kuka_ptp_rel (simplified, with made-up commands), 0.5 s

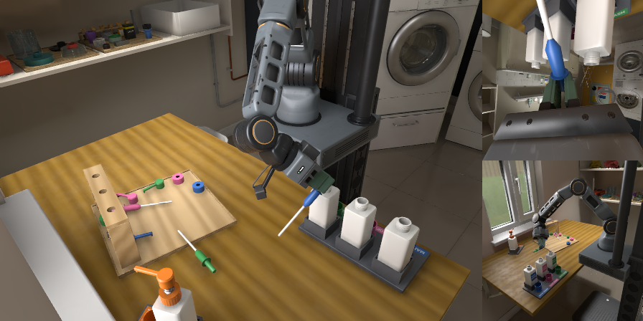R joints -32 36 99 49 73 29, 359 343 198, -58 49 -65, -48 -85 -21, 10. Torso joints 535. Base. Camera 849 693 647, -51 -66 -55, -77 64 -5

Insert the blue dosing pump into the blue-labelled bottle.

PTP_REL {A1 -7.87, A2 4.98, A3 -9.11, A4 27.95, A5 17.74, A6 16.56}
GRIP(7.1)
